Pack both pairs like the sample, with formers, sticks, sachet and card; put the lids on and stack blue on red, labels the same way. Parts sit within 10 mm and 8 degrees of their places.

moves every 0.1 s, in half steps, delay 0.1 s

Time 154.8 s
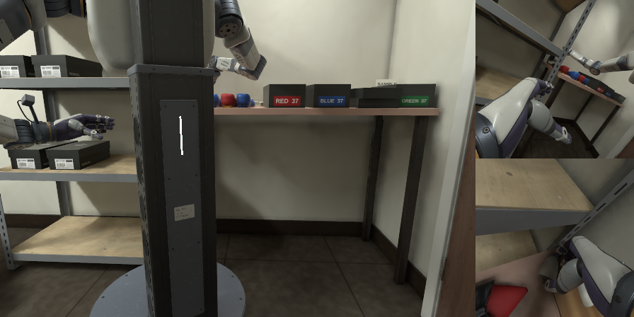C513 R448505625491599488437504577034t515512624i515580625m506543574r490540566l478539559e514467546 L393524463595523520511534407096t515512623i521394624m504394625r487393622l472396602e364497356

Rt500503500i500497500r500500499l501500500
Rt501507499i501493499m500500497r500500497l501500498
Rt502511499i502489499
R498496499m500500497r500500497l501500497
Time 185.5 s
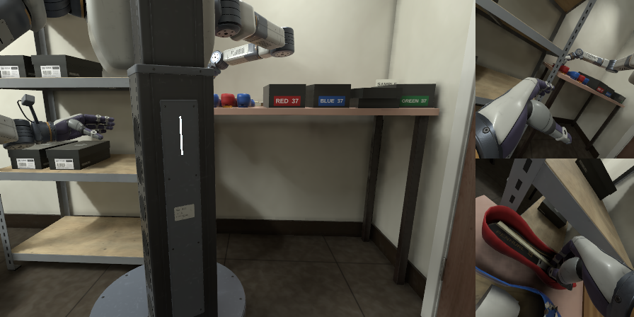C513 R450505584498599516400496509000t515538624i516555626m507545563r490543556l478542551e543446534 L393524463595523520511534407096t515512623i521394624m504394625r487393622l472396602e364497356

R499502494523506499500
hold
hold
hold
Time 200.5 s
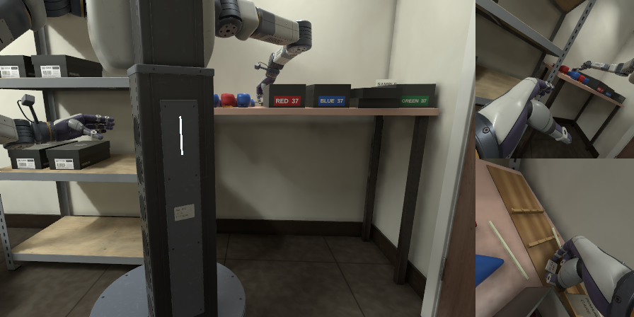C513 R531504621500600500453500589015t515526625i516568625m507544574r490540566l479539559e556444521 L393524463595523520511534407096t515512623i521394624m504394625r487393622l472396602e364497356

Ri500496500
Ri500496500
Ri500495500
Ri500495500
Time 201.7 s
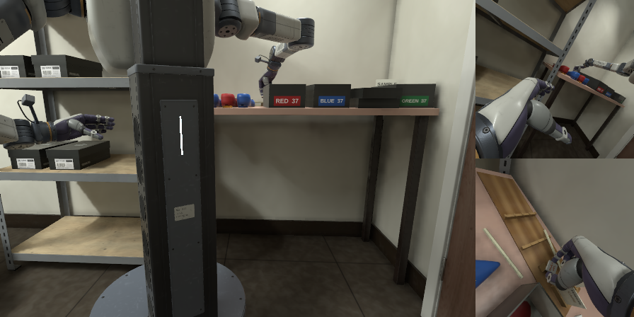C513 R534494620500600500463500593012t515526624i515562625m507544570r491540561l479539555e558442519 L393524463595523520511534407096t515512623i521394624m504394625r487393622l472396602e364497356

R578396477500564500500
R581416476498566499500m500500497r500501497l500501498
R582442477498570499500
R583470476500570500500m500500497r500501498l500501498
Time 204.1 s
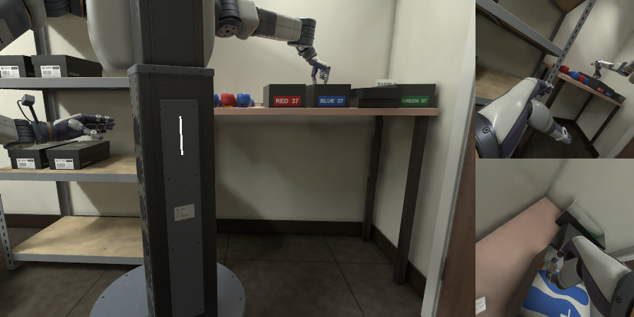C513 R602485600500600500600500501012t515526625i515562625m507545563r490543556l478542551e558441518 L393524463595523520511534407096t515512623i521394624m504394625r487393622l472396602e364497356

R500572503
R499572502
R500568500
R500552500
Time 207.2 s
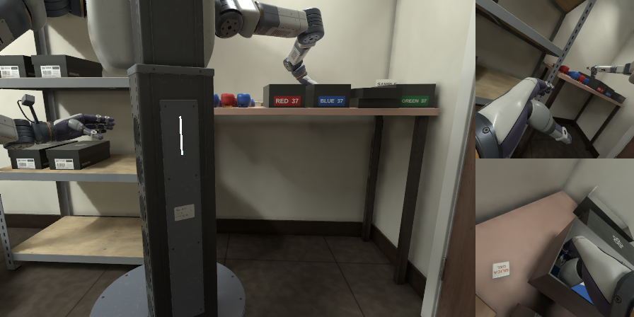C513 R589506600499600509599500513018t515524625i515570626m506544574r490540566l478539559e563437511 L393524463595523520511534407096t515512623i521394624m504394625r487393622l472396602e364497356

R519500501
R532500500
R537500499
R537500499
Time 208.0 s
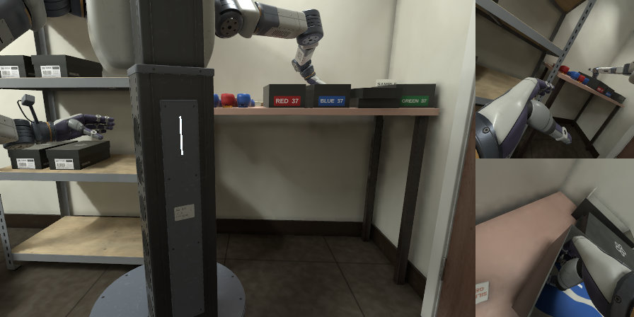C513 R600506600499600509599500513018t515524625i515570626m506544574r490540566l478539559e562438512 L393524463595523520511534407096t515512623i521394624m504394625r487393622l472396602e364497356

hold
hold
R491476496t500506500i500495500
R482448494
R480412493i500495500
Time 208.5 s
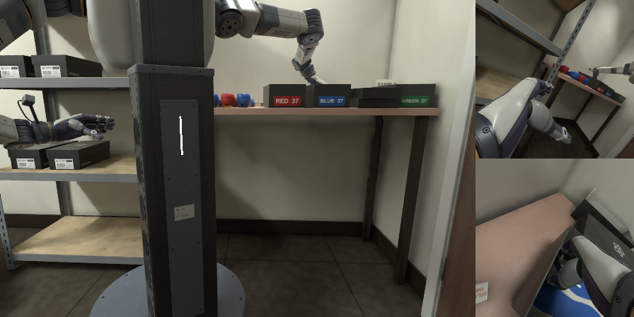C513 R599503600499600509599500513015t515526625i515568626m506544574r490540566l478539559e563438511 L393524463595523520511534407096t515512623i521394624m504394625r487393622l472396602e364497356

R482392497500496500500t500505500i500495500
R468394514498482499500t501510497i501490497m500500499r500500499l501500499
R446412535497464498500t500502500i500497500m499500500r500500501l501500500
R425444554496448495500t501510497i502490497m500500499r500500499l500500499
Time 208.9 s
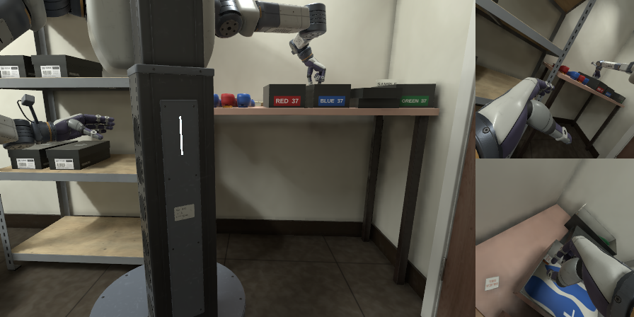C513 R593483601499600508598499521002t516535623i516559624m506544574r490540565l479539559e565434507 L393524462595523520511534407096t515512623i521394624m504394625r487393622l472396602e364497356

R416468563497438493500t499496501i499504501m500500501r500500501l500500501
R417484566497434493500t499497501i499503501
R417490566499434494500
R417496566502434494500t500498501
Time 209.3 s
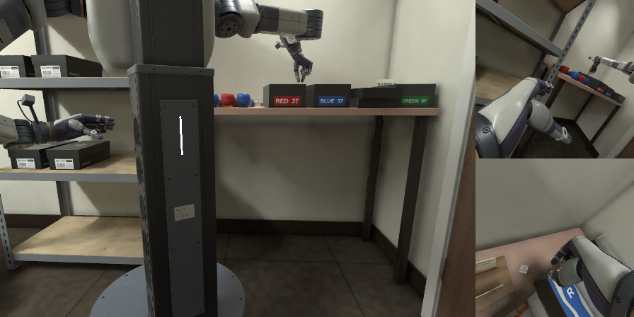C513 R577476613501600506580496559004t515533624i516561625m506544575r490540566l479539560e563436511 L393524463595523520511534407096t515512623i521394624m504394625r487393622l472396602e364497356

R415504565502434494500
R417512561502436494500
R421518559502440494500
R439520548503452495500
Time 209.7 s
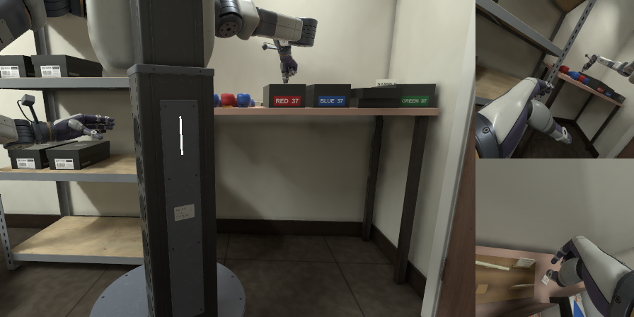C513 R560477626502600507546493588005t515532625i515561626m506544575r490540566l479539560e559441517 L393524463595523520511534407096t515512623i521394624m504394625r487393622l472396602e364497356

R456518535502464497500
R478512517501482498500
hold
hold
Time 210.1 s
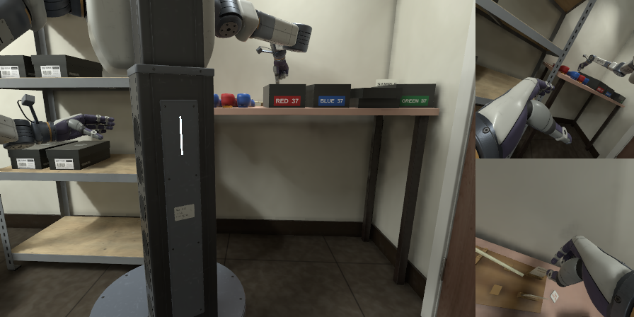C513 R552480632502600509526491596005t515532625i515561626m506544575r490540566l479539560e555445522 L393524463595523520511534407096t515512623i521394624m504394625r487393622l472396602e364497356

hold
R497522498502496501500
R492542497502492501500
R495548497
R498536499
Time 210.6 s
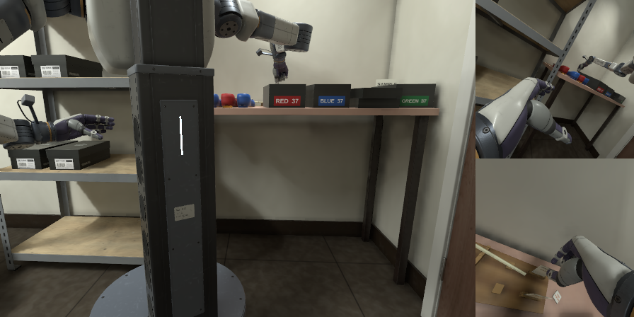C513 R552485632502600509524490597005t515532625i515561626m506544575r490540566l479539560e556445521 L393524463595523520511534407096t515512623i521394624m504394625r487393622l472396602e364497356

R500520500
hold
hold
Rt500506500i501495500
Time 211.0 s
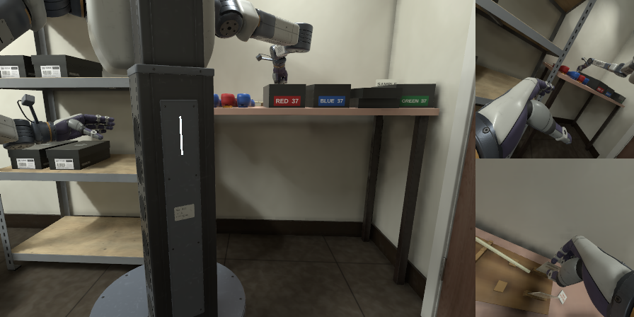C513 R551489631502600510523490597005t515532625i515561626m506544575r490540566l479539560e556445521 L393524463595523520511534407096t515512623i521394624m504394625r487393622l472396602e364497356

hold
Rt500506500i501494500
Rt500506500i500494500
R500496500t500505500i500495500
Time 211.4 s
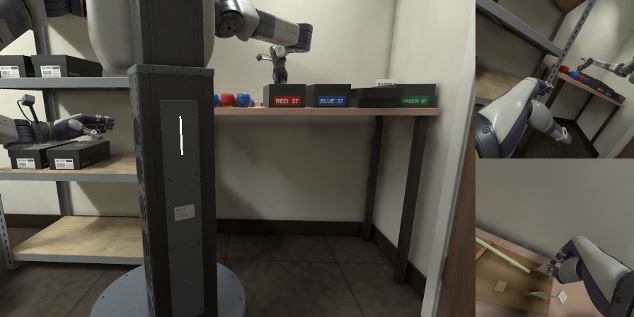C513 R551489631502600510523490597000t515538625i516556626m506544575r490540566l479539560e556445521 L393524463595523520511534407096t515512623i521394624m504394625r487393622l472396602e364497356

R503476500t500504499i500496499m500500499
R512452494501498498500t501508497i502492497m500500498r500500498l500500498
R542440476504498498500t501510496i502490496m500500497r500500497l501500497
R574442457507496500500m500500497
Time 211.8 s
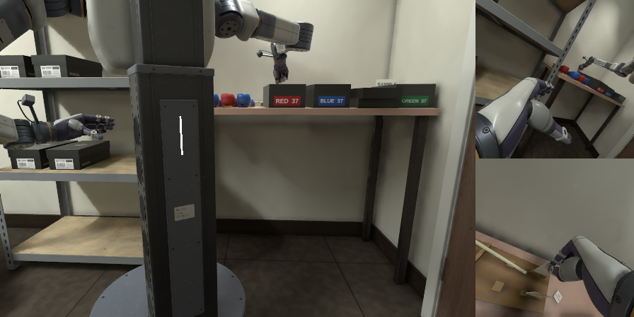C513 R553483631502599510522490597000t515541625i517553626m506544573r490540565l479539559e557444520 L393524463595523520511534407096t515512623i521394624m504394625r487393622l472396602e364497356

R602448442508496499500m500500497r500500497l501501497
R607452439510494500500m500500497r500500497e541446428
R607454439510494500500m500500497l500500498
R606456440509496501500m500500497r500500497l500500498
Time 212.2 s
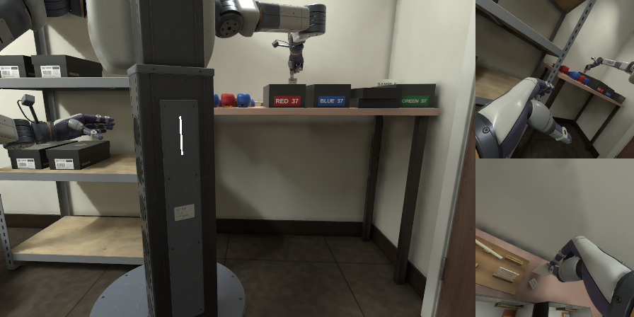C513 R572473620502599516519484597000t515542624i517553626m506544569r490540561l479540556e564434508 L393524463595523520511534407096t515512623i521394624m504394625r487393622l472396602e364497356

R607456439510496500500
R607456439510496500500m500500497r500501497l500501498
R607460439510496500500
R598470445507496500500m500500497r500501498l500501498
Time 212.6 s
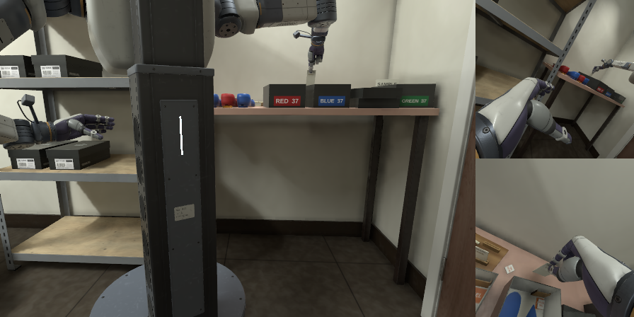C513 R594464608502597523516477596000t515542624i517553626m506544566r490540559l479540553e569428495 L393524463595523520511534407096t515512623i521394624m504394625r487393622l472396602e364497356

R569498461504496501500
R539524479503498500500
R515526493m500501498r499501499l500501499
R504512498
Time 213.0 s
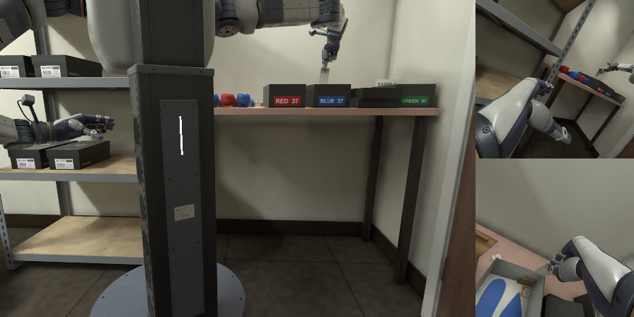C513 R607464601501596527514473595000t515542624i517553626m506544564r490541557l478541552e571430491 L393524463595523520511534407096t515512623i521394624m504394625r487393622l472396602e364497356

hold
Rr500502499
hold
R496510502501500498500
R491530506503502495500
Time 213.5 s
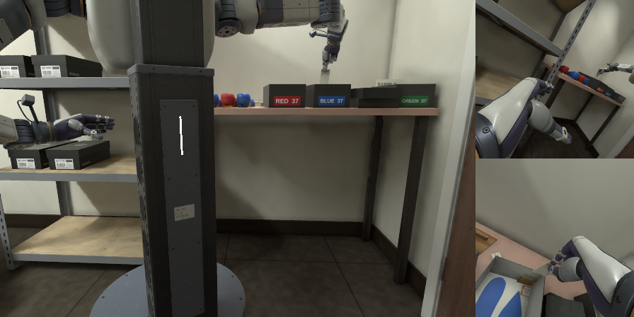C513 R607465601501596527514473595000t515542624i517553626m506545562r490543556l478542551e571430491 L393524463595523520511534407096t515512623i521394624m504394625r487393622l472396602e364497356

R489544509
R492548514501502496500
R497540518
R499530519
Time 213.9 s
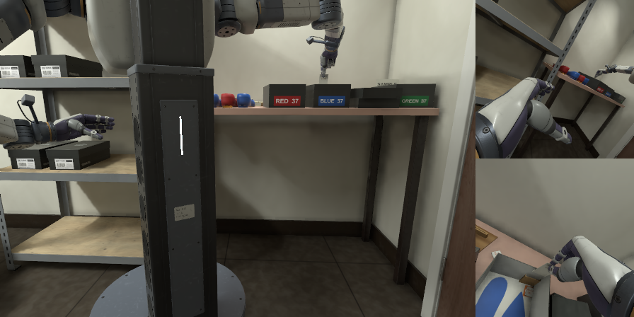C513 R605472602504596528515471595000t515542624i517553626m506545562r490543556l478542551e571431490 L393524463595523520511534407096t515512623i521394624m504394625r487393622l472396602e364497356

R501520513
R499520509
R500520503
R502520501t502509497
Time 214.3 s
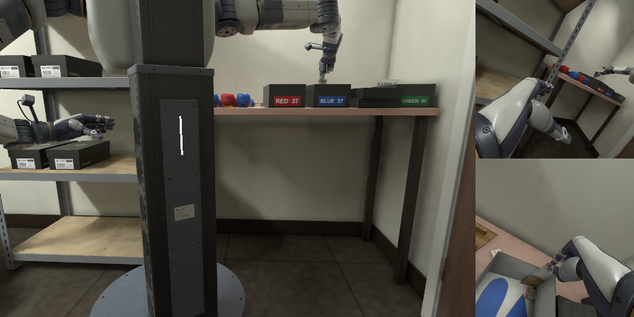C513 R605477605505596528515472595000t515542624i517553626m506545562r490543556l478542551e570433493 L393524463595523520511534407096t515512623i521394624m504394625r487393622l472396602e364497356

R502520501
R499522502
R497518500
hold
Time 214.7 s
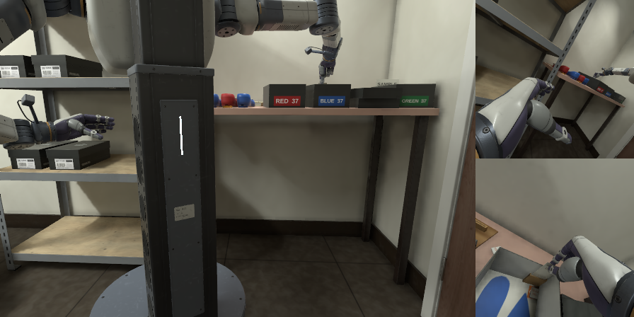C513 R605481606505596528515471595000t515542624i517553626m506545562r490543556l478542551e570434494 L393524463595523520511534407096t515512623i521394624m504394625r487393622l472396602e364497356

hold
hold
Rt501504499i500495499
Rt500501500i500499500
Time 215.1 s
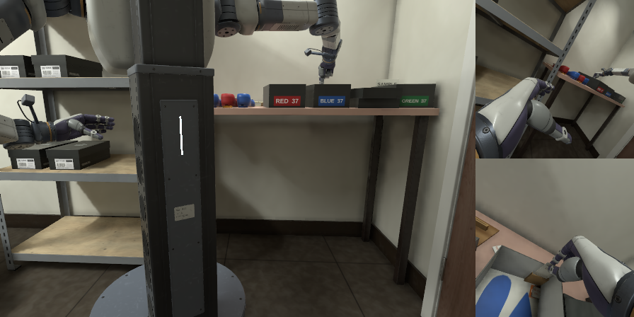C513 R605483606505596528515472595000t515542624i517553626m506545562r490543556l478542551e570434494 L393524463595523520511534407096t515512623i521394624m504394625r487393622l472396602e364497356

Rt500498500i500502500
Rt500496499i500504499
Rt500493499i499510499m500499503r500499502l500499501
Rm500498507r500496504l501497503
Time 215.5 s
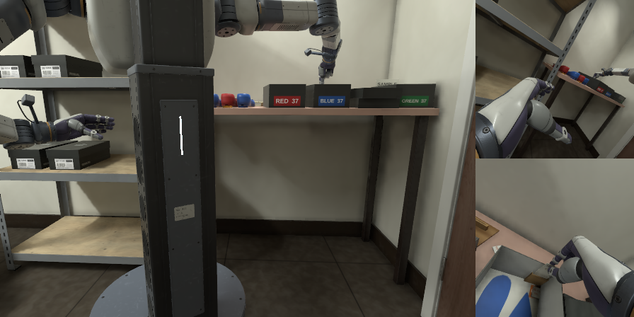C513 R605483606505596528515472595000t515538624i517554626m506545562r490543556l478542551e570434494 L393524463595523520511534407096t515512623i521394624m504394625r487393622l472396602e364497356

Ri499505500m500499507r500499505l500499504
Rm500500503r500499503l500499503
R496490502m500500502r500501505l500501504
R485474507496500499500m500500502l501499504
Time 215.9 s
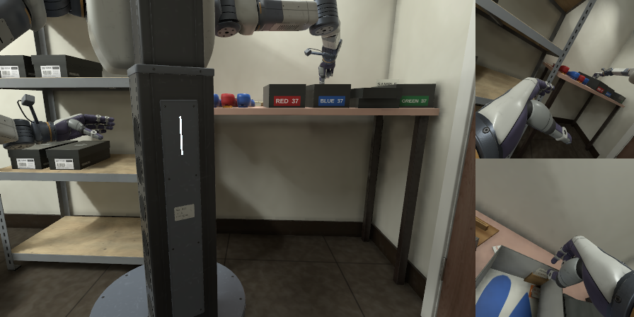C513 R605483606505596528515472595005t515533624i516562626m506543569r490541561l478540555e570434494 L393524463595523520511534407096t515512623i521394624m504394625r487393622l472396602e364497356

R457474519488502496500l501499504
R417492537476502493500m500500502r500500502
R388512551468504490500m500500502
R377520555464506489500m500500502r500499501
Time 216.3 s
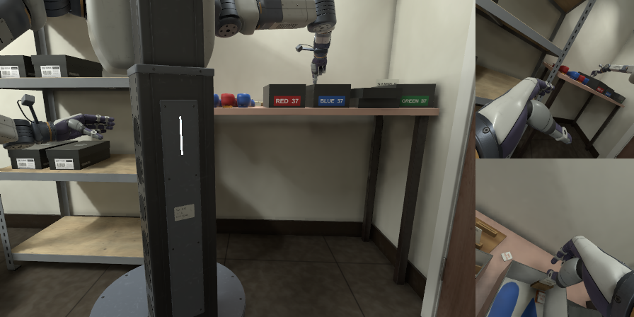C513 R594479610508598517515482597005t515532624i516561625m506543571r490541565l479539559e569431497 L393524462595523520511534407096t515512623i521394624m504394625r487393622l472396602e364497356

R379522556465506487500m500500502r500499501
R380520555466506488500m500501502
R379522554466508488500
R379520554464510489500e399556618
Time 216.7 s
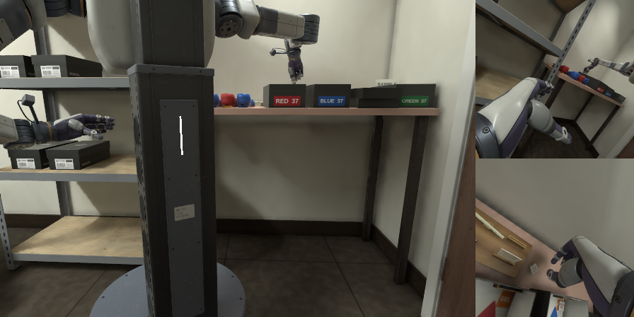C513 R570484620516598493518504598005t515532624i516561625m507543574r490540566l479539559e561439515 L393524463595523520511534407096t515512623i521394624m504394625r487393622l472396602e364497356

R380524555464510489500e377534621
R384524553466510488500
R408534540474508489500
R444542524483504493500
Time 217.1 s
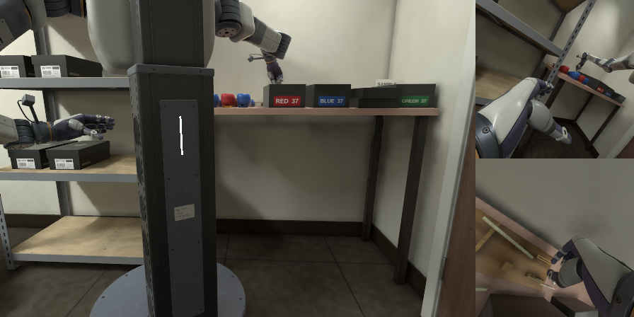C513 R546488630521593469526525593005t515532624i516561625m507544574r490540566l479539559e538447538 L393524463595523520511534407096t515512623i521394624m504394625r487393622l472396602e364497356

R479538509
R496522502
hold
hold
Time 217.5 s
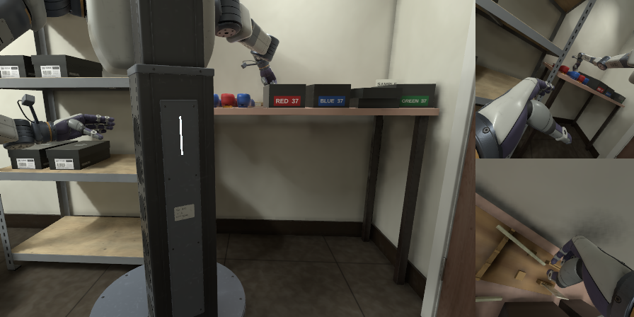C513 R541494632523590464528530591005t515532624i516561625m507544574r490540566l479539559e526449545 L393524463595523520511534407096t515512623i521394624m504394625r487393622l472396602e364497356

hold
R502524501
R503548502
R502554501
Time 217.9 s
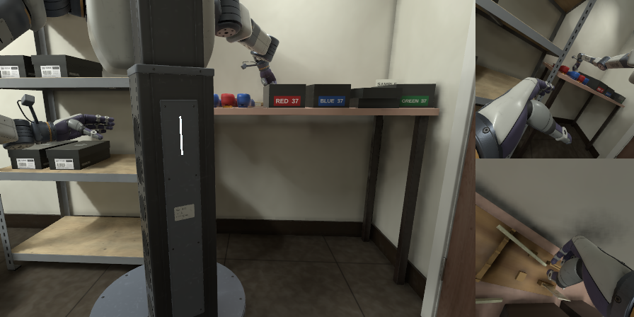C513 R542497632523590464528529591005t515532624i516561625m507544574r490540566l479539559e526449545 L393524462595523520511534407096t515512623i521394624m504394625r487393622l472396602e364497356

R499540502
R500522500
hold
hold
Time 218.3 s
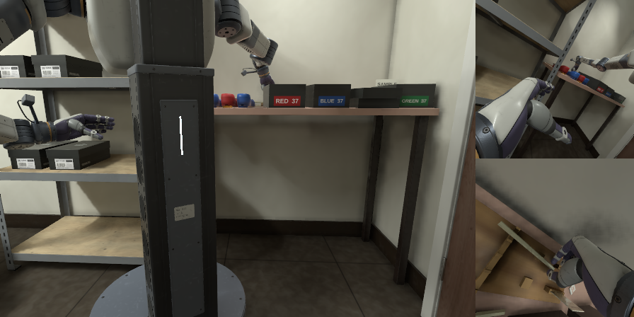C513 R542504632523590464528529591005t515532624i516561625m507544574r490540566l479539559e525452545 L393524463595523520511534407096t515512623i521394624m504394625r487393622l472396602e364497356

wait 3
Rt500504500i500496500
hold
Ri500495500
Rt500503500i501495500
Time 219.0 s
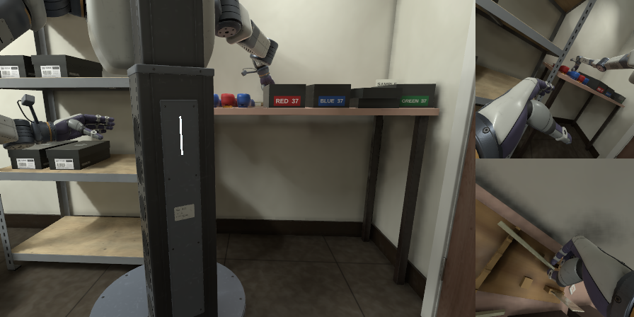C513 R542504632523591464528529591001t515535624i516558626m507544574r490540566l479539559e526453545 L393524463595523520511534407096t515512623i521394624m504394625r487393622l472396602e364497356

Rt500503500i501495500
Rt500501500i500498499
Rt501505498i501494497m500500499r500500499l500500499
Rt501509497i501491496m500500497r500500497l501500497
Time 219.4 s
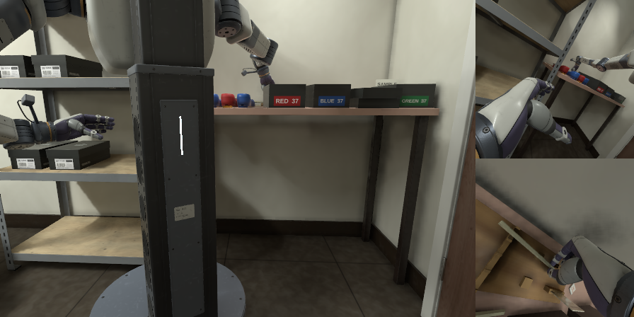C513 R542504632523590464528529591000t515536625i516555626m506544574r490540566l479539559e526453545 L393524463595523520511534407096t515512623i521394624m504394625r487393622l472396602e364497356

R498482499t501510497
R497450498500498500500m500500497r500500497l501501497
R489430487502490501500m500500497r500500497l501500497
R478432469505478503500m500500497
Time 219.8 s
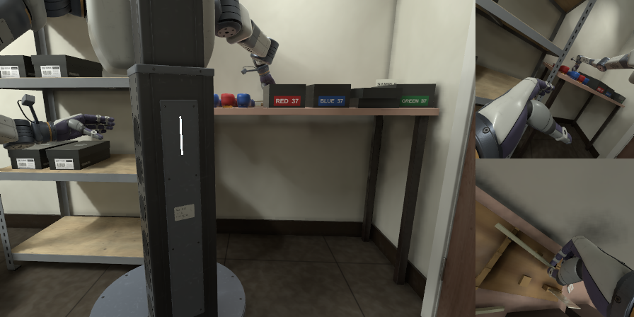C513 R542500632523590464528529592000t515537624i516554625m507544571r490540563l479539556e527451544 L393524463595523520511534407096t515512623i521394624m504394625r487393622l472396602e364497356

R470442452507470507500m500500497r500500497l500500498
R459458437509460511500
R446482420508450516500m500500497r500501497l500501498
R435500405507440517500
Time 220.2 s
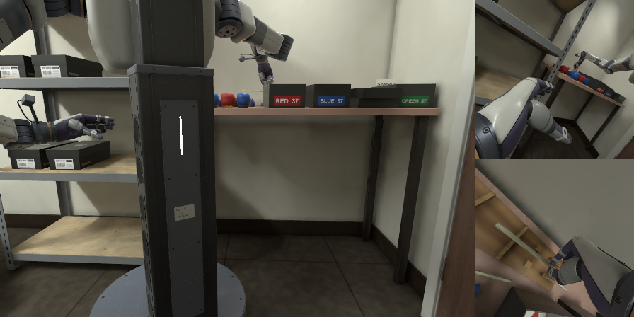C513 R536488624525593474508525596000t515537624i516554625m507544568r490540560l479539554e542450534 L393524463595523520511534407096t515512623i521394624m504394625r487393622l472396602e364497356

R430506399508436520500
R428508395505434523500m500500497r499501498l500501499
R426510394501434526500
R428512395499434526500e540446430
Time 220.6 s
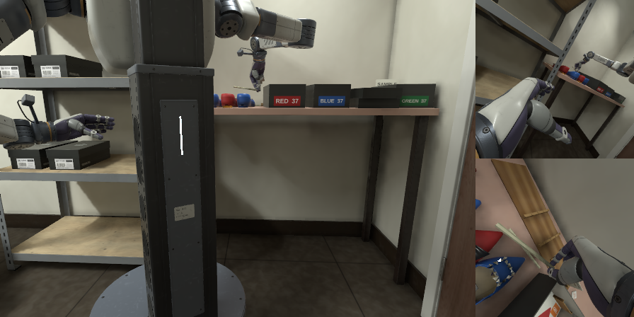C513 R522489605522597489464518592000t515537624i516554625m507544565r490541557l479540552e560440516 L393524463595523520511534407096t515512623i521394624m504394625r487393622l472396602e364497356

R428512397499434526500m500501499r500501499l500501499
R429510400496434527500
R428510397493434524500
R429510400491436523500
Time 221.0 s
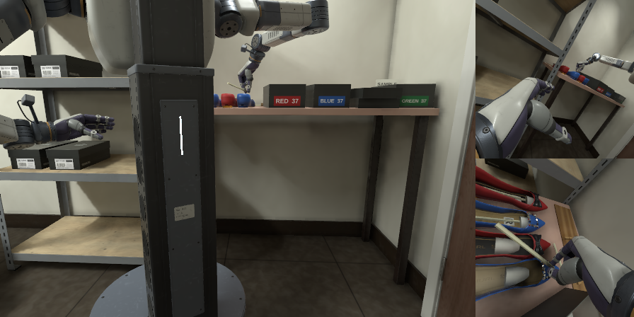C513 R507491584509599496425510565000t515537624i516554625m507545563r490542556l478542551e566431504 L393524463595523520511534407096t515512623i521394624m504394625r487393622l472396602e364497356

R429512400488434524500
R435510412488442521500
R448508431490454515500
R467506457493470510500
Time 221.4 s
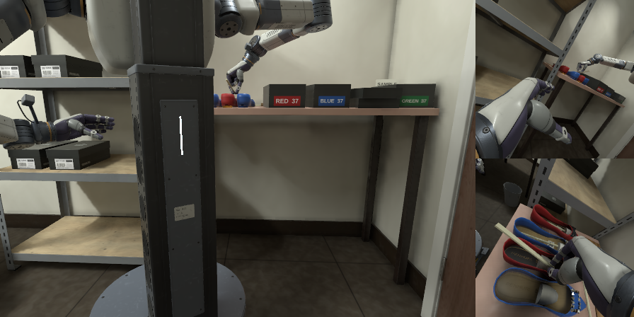C513 R493493564498600490404500527000t515537624i516554625m507545563r490542556l478542551e567431502 L393524463595523520511534407096t515512623i521394624m504394625r487393622l472396602e364497356

R483504478
hold
R499500502497500500500
hold
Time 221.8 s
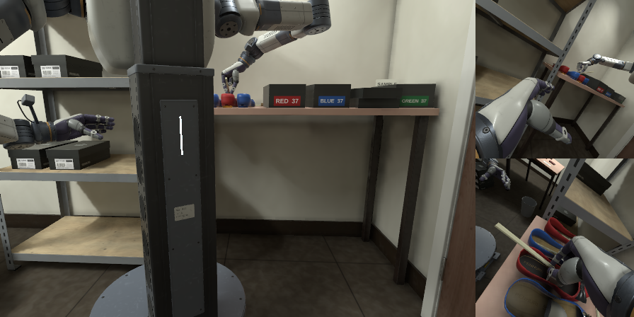C513 R488493558495599487401497514000t515537624i516554625m507545563r490542556l478542551e567432503 L393524463595523520511534407096t515512623i521394624m504394625r487393622l472396602e364497356

hold
R500514500496500499500
R500528500491500499500
R499538504
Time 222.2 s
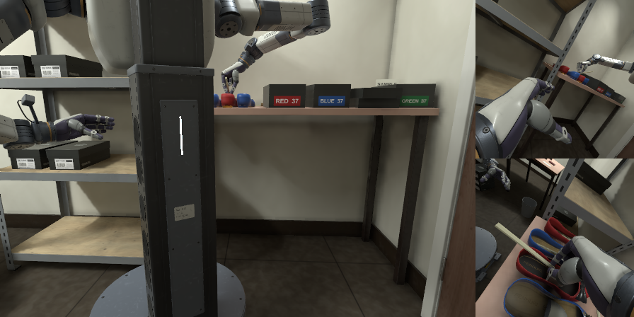C513 R488494558495599485401497514000t515537624i516554625m507545563r490542556l478542551e566432504 L393524463595523520511534407096t515512623i521394624m504394625r487393622l472396602e364497356

R501536513
R502524521
R504510532
R504504540
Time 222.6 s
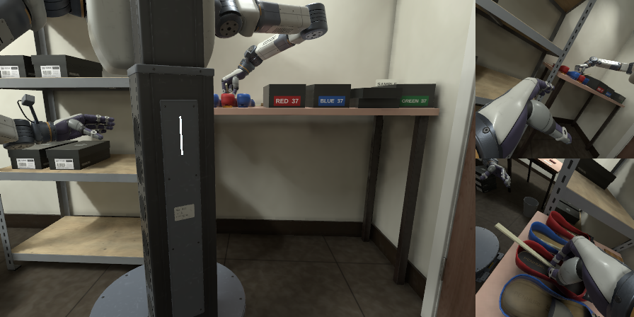C513 R489501560496598482401498514000t515537624i516554625m507545563r490542556l478542551e565435507 L393524463595523520511534407096t515512623i521394624m504394625r487393622l472396602e364497356

R505504541503500500500
R507508539508500499500
R506508536514500498500
R504508532518500498500
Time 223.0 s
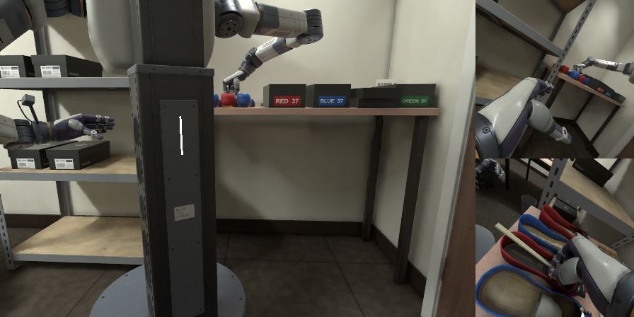C513 R490502568496599484401498514000t515537624i516554625m507545563r490542556l478542551e563438511 L393524463595523520511534407096t515512623i521394624m504394625r487393622l472396602e364497356

R503506527520500499500
R504506518526502499500
R503506510531504498500
R502506501537508497500
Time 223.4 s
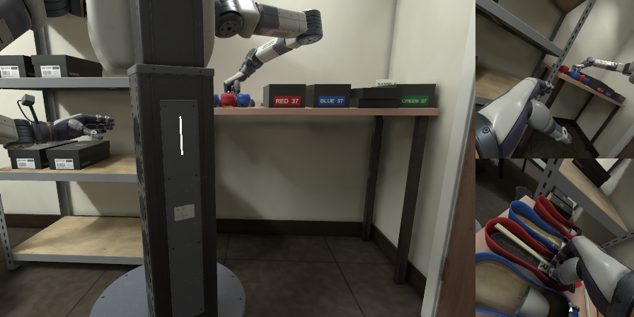C513 R490504574497600498401497514000t515537624i516554625m507545563r490542556l478542551e563438511 L393524463595523520511534407096t515512623i521394624m504394625r487393622l472396602e364497356

R501504496540510496500
R499504492537510497500
R499502492530506496500
R498502496517504497500
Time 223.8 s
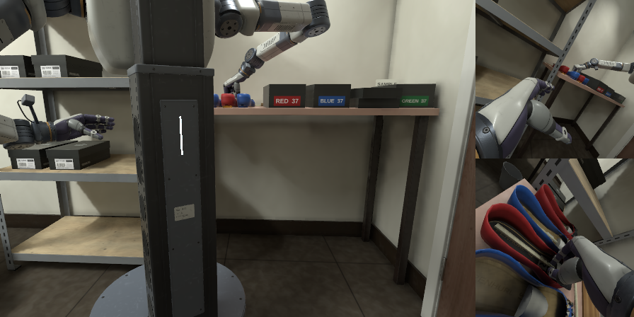C513 R491504575500597524402495519000t515537624i516555625m507545563r490542556l478542551e566432504 L393524463595523520511534407096t515512623i521394624m504394625r487393622l472396602e364497356

hold
hold
hold
hold
